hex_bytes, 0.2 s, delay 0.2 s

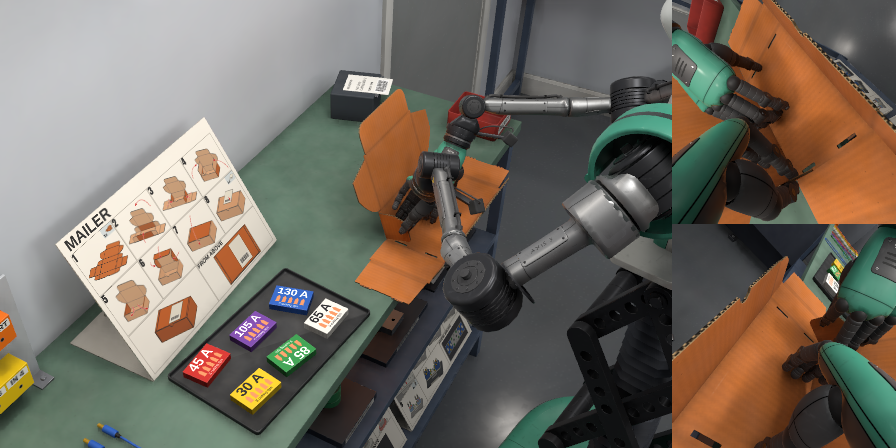R 223 1146 1403, -9 99 5, -51 0 -86, 83, tips 15 -3 125, 20 96 125, 4 94 126, -13 97 122, -28 97 106. L 137 1110 1288, -50 87 -7, -38 -29 -88, 20, tips 16 -35 123, 21 -48 125, -3 -92 133, -12 -83 127, -28 -67 109. Base. Camera 2043, 0 65 76, 100 1 0

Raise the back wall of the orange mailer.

8027F980781B7F07FE1498008008008008008007FF80E7F88008008008008008008217DF8507E282C7F6F1A800800800800800800800800800800800800800800800800800800
